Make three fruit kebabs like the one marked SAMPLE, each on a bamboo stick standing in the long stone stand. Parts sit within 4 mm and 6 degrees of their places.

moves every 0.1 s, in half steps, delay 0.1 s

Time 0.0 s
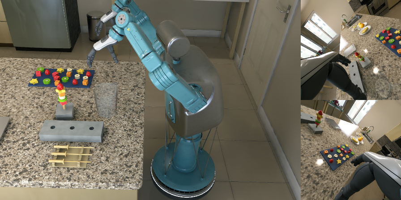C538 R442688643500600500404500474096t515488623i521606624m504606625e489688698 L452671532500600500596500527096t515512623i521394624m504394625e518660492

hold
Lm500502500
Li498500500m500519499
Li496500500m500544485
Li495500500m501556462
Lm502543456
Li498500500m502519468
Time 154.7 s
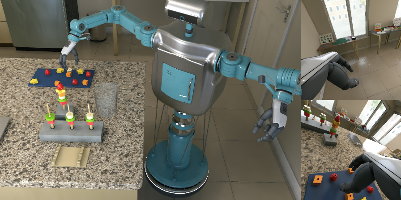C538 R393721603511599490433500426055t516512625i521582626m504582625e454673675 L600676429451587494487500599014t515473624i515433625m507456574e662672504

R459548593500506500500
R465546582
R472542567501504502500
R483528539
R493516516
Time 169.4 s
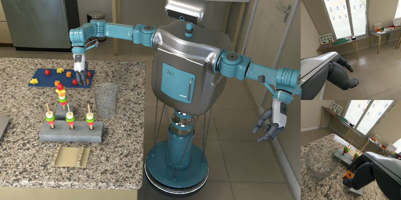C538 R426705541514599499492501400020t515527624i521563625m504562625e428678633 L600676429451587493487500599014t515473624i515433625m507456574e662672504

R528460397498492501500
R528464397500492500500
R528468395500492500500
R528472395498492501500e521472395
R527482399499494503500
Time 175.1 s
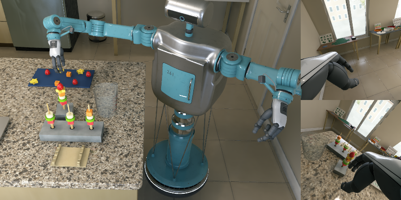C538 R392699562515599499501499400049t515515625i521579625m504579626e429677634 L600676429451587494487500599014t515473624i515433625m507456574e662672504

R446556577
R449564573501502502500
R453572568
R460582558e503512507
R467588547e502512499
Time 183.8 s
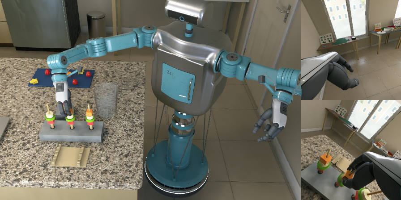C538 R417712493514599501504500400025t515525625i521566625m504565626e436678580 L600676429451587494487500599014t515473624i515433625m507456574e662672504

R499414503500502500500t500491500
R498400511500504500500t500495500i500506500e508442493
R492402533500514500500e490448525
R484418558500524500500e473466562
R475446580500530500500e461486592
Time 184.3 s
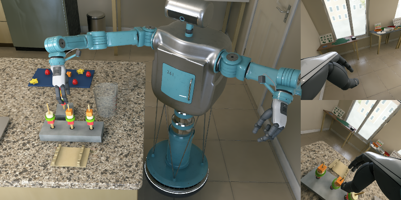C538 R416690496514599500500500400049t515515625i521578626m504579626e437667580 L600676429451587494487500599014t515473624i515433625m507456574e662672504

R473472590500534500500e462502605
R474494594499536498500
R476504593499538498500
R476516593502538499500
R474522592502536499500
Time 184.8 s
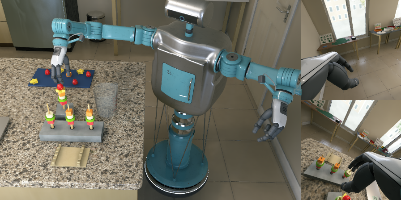C538 R410683519513599495469499405049t515515625i521578625m504579626e428667606 L600676429451587494487500599014t515473624i515433625m507456574e662672504

R474526592502536499500
R474530594499538498500
R476534593499538498500
R476536593502536499500
R474540592502536499500
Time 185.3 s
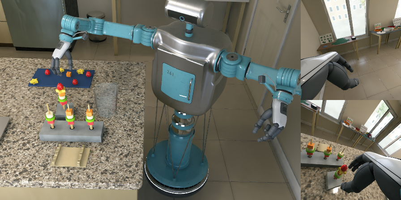C538 R403691543511599491438499421049t515515625i521578625m504579626e428672632 L600676429451587494487500599014t515473624i515433625m507456574e662672504

R474542592500536500500
R474544592500536500500
R474546594502536499500
R475548591502538499500
R475550591500538500500
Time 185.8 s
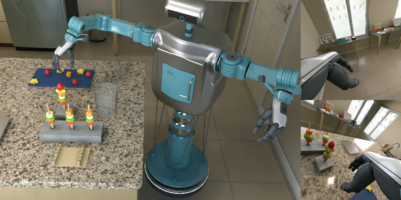C538 R396702567507599488416500445049t515515625i521578625m504579626e436675653 L600676429451587494487500599014t515473624i515433625m507456574e662672504

R475554591500536500500e541504561
R474556594500536500500e543506556
R474556592500538500500
R475558591502536499500
R477560589502536499500
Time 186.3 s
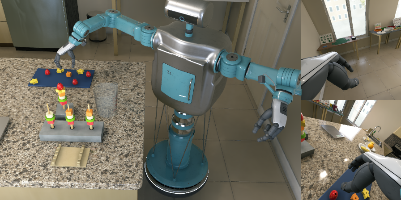C538 R390716592503599486403500477049t515515625i521578625m504579626e447676668 L600676429451587494487500599014t515473624i515433625m507456574e662672504

R476562587500534500500
R480558574500530500500
R485552560500524500500
R490536534500514500500
R495518515502506499500
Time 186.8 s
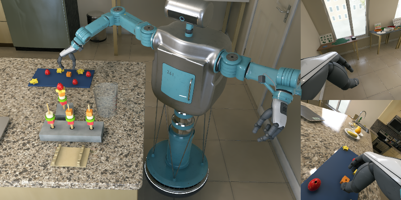C538 R384731612500599486400500505049t515515625i521578625m504579626e455675675 L600676429451587494487500599014t515473624i515433625m507456574e662672504

R499506503
Re501508502
hold
hold
hold
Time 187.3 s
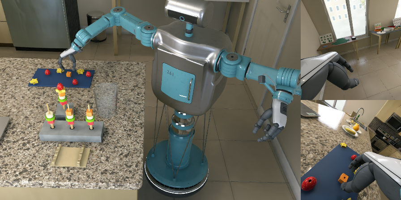C538 R384733614499599486400501508049t515515625i521578625m504579626e455676675 L600676429451587494487500599014t515473624i515433625m507456574e662672504

hold
R499512498t500507500i500495500m500494500
R499524496499500503500
R499534496t500507500i500495500m500494500
R500536500t500505500i500495500m500494500
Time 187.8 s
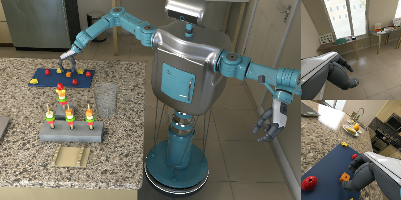C538 R384737613499599486400500508039t515520625i521574625m504574626e454676675 L600676429451587494487500599014t515473624i515433625m507456574e662672504

R500528500t500504500i500495500m500494500
R500520500t500504500i500495500m500494500
Rt500505500i500495500m500494500
Rt500505500i500495500m500494500
Rt500505500i500495500m500494500
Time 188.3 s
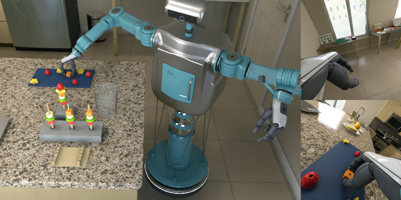C538 R384742613498599486400499508025t515527625i521567625m504565626e453676674 L600676429451587494487500599014t515473624i515433625m507456574e662672504

Rt500501500i500495500m500498499
Ri500497500
Rt500506498i500498499m500497498
Rt501510498i500497499m500496499
hold
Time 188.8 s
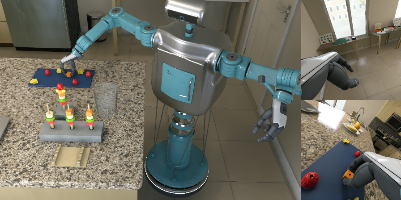C538 R384742613498599486400499508020t515528625i521563626m504563625e453676674 L600676429451587494487500599014t515473624i515433625m507456574e662672504

Rt500508498i500496499
hold
hold
R500474500
R500446496
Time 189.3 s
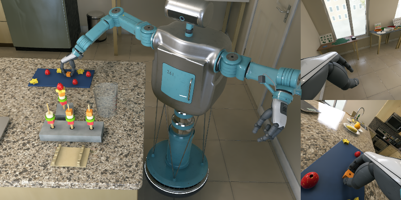C538 R384742613498599486400500508019t515529624i521564626m504563626e453676674 L600676429451587494487500599014t515473624i515433625m507456574e662672504

R502424478
R503412458
R505414436500498500500
R507422420
R508430411500496500500
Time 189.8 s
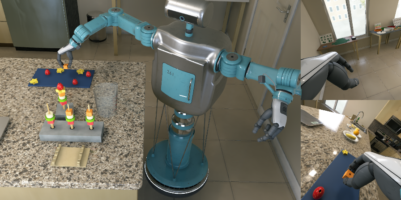C538 R384721603498599486400499507019t515529624i521564626m504563626e451675672 L600676429451587493487500599014t515473624i515433625m507456574e662672504

R509438406
R510442404
R508446400500498500500
R510450399500496500500
R509454398500496500500
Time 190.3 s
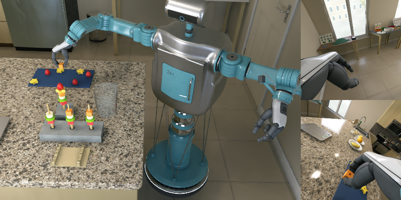C538 R386706578499599486400500504019t515529624i521564626m504563626e437676654 L600676429451587493487500599014t515473624i515433625m507456574e662672504

R509456398e463488399
R511458395500498500500e472480399
R511460395500496500500
R510464393
R510466393500496500500
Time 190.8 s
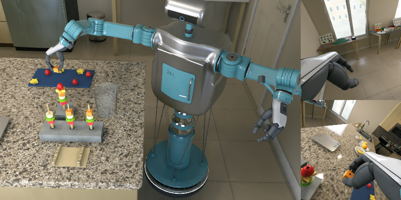C538 R389694551500599486400500502019t515529624i521564626m504563626e428672628 L600676429451587493487500599014t515473624i515433625m507456574e662672504

R509470391
R511474391499496503500
R511478391
R511482391498496501500
R510488389
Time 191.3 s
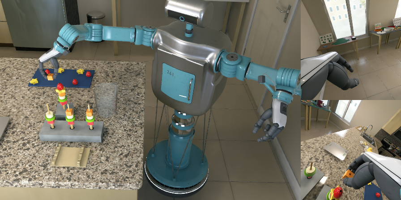C538 R391687522500599486400500499019t515529624i521564626m504563626e429667599 L600676429451587493487500599014t515473624i515433625m507456574e662672504

R510498389501498502500
R509510391499496503500
R508530411
R505546436
R501540465
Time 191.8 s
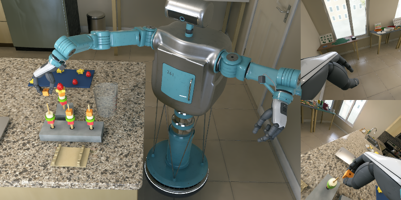C538 R394690496501599486400500496019t515529624i521564626m504563626e443663571 L600676429451587494487500599014t515473624i515433625m507456574e662672504

R499524487
R497510499
hold
hold
hold
hold
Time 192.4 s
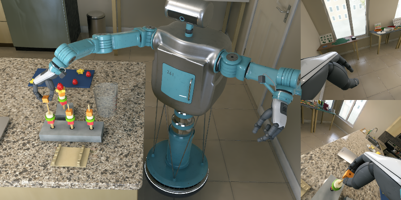C538 R394695493500599485400500496019t515529624i521564626m504563626e446666567 L600676429451587494487500599014t515473624i515433625m507456574e662672504

R498510501
R498520501502498499500
R498522501
R500516500
hold
R500502500
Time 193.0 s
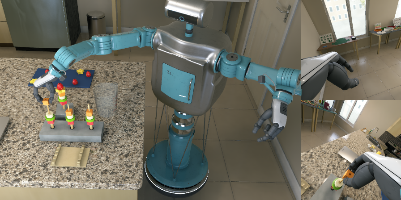C538 R393699493501599486400500495019t515529624i521564626m504563626e445668568 L600676429451587494487500599014t515473624i515433625m507456574e662672504

hold
hold
R500520500e494502507
R502540499
R500554500
R500556500499500498500
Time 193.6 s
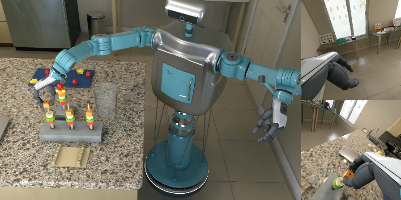C538 R394703493500599486400500495019t515529624i521564626m504563626e444669569 L600676429451587494487500599014t515473624i515433625m507456574e662672504

R500544500
R500528500
R500514500
hold
hold
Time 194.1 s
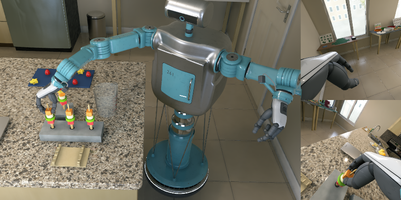C538 R394713493501599486400500495019t515529624i521564625m504563626e442674570 L600676429451587494487500599014t515473624i515433625m507456574e662672504

R500500500t500505499m501498499
Rt500502500i500499500m500499500
R500498500t500499500i500501500m500501500
Rt500499500i500502500
R500498500t500498500i500502500m500502500
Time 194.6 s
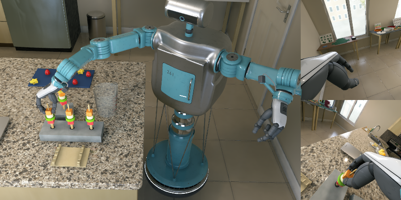C538 R394712493501599486400500495021t515528625i521564626m504563626e442674570 L600676429451587494487500599014t515473624i515433625m507456574e662672504

R500492500t500498500i500503500m500503500
R500470500t500495500i500506500m500507500
R500446500t500490500i500510500m500512500
R497436503t500486500i500514500m500515500
R493442509i500512500m500512500
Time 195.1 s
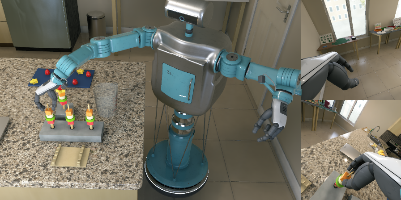C538 R394707493501599486400501495034t515522625i521571626m504571626e443671570 L600676429451587494487500599014t515473624i515433625m507456574e662672504

R476464531500494500500
R457486555500488500500
R444502576500484500500
R439510586502482499500e449512589
R440516590502482499500e455510595
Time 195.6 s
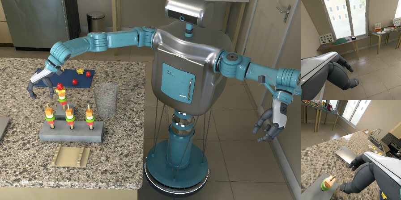C538 R386699504502599486401500488056t515511625i521583626m504582626e437669579 L600676429451587494487500599014t515473624i515433625m507456574e662672504

R446518592500482500500e461516592
R449520595500482500500
R452520596500480500500
R456524597502480499500
R460524597502482499500
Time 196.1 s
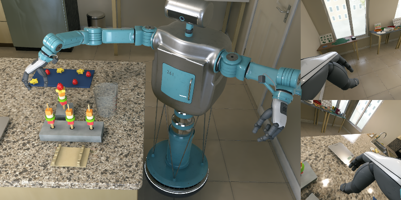C538 R372703528504599487404500471056t515511625i521583626m504583626e428674604 L600676429451587494487500599014t515473624i515433625m507456574e662672504

R466524599500482500500
R469526602500480500500
R473528603501480502500
R477528601501482502500
R484528603502482499500
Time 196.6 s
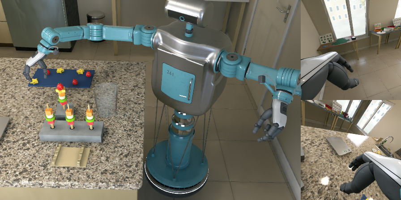C538 R363710555506599489411500455056t515511625i521583626m504583626e427678626 L600676429451587494487500599014t515473624i515433625m507456574e662672504

R487528604502482499500
R491530604500480500500
R496530605500480500500
R502530604500482500500
R504532604502482499500
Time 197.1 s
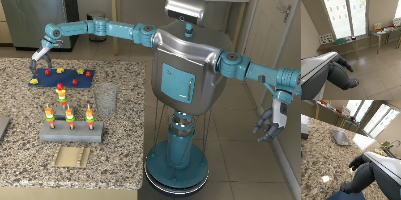C538 R361718582507599491420500440056t515511625i521583626m504583626e432679646 L600676429451587494487500599014t515473624i515433625m507456574e662672504

R508534602502482499500
R512534603502482499500
R516534601500482500500
R519536598500482500500e529492542
R518536585500486500500e524502534
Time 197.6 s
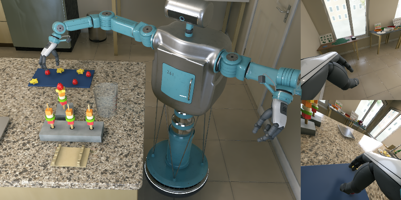C538 R364726609508599493431500428056t515511625i521583626m504583626e440675660 L600676429451587494487500599014t515473624i515433625m507456574e662672504

R516534569500488500500e517500521
R512524541502492499500e509500512
R505514517e506500504
R501504504
hold
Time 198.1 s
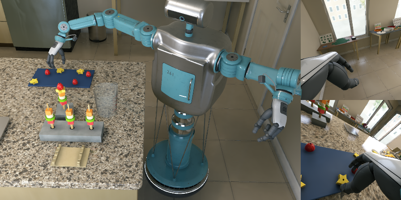C538 R367733624508599493437500422056t515511625i521583626m504583626e444675665 L600676429451587494487500599014t515473624i515433625m507456574e662672504

hold
hold
R499512498500498500500t500507500i500495500m500494500
R499524498
R499534498498498501500i500495500m500494500
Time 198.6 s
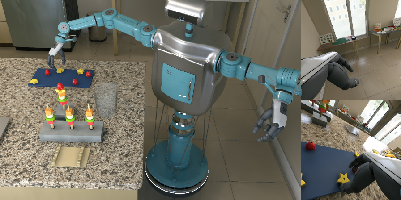C538 R367735624509599494438501422051t515514625i521580626m504580626e444675665 L600676429451587494487500599014t515473624i515433625m507456574e662672504

R500536500t500505500i500495500m500494500
R500530500t500504500i500494500m500494500
R500520500t500504500i500494500m500494500
R499510498t500504500i500494500m500493500
Rt500505500i500494500m500493500
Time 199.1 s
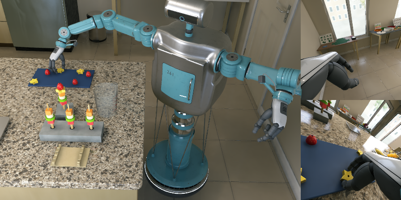C538 R367742624508599493438500421035t515521625i521572626m504571626e443676663 L600676429451587494487500599014t515473624i515433625m507456574e662672504

Rt500505500i500494500m500494500
Rt500506500i500494500m500493500
Rt500501499i500499499m500493499
Rm500493499
Rm501493499
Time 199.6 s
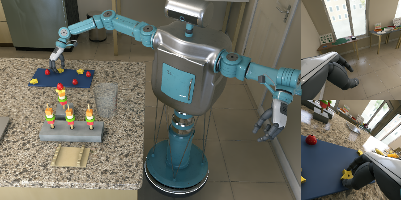C538 R367742623508599493438500421026t515523625i521566625m503563626e443677663 L600676429451587494487500599014t515473624i515433625m507456574e662672504

Ri500501500m501493499
Rt500502500m501493499
Rt499502500i500501501m500493499
Ri500501500m500493499
Rt500506499i500499500m500498499
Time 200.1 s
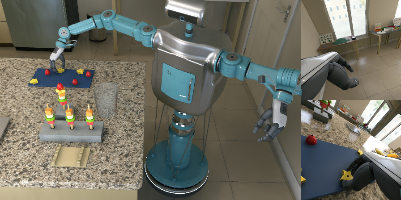C538 R367742623508599493438500421027t516521625i521568626m504557627e443677663 L600676429451587494487500599014t515473624i515433625m507456574e662672504

R501502502t500511498i500496499m500498498
R501488502
R500462500m500496498
R505434485m501494498
R513414463
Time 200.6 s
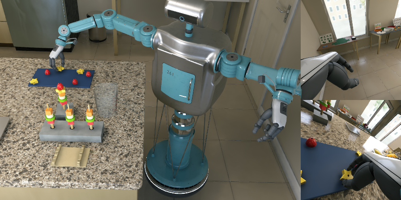C538 R367737623508599493438500421024t516524624i522567625m503559626e443676664 L600676429451587494487500599014t515473624i515433625m507456574e662672504

R520410441500502500500
R526420423500504500500
R531430413
R535438407500504500500
R536444405
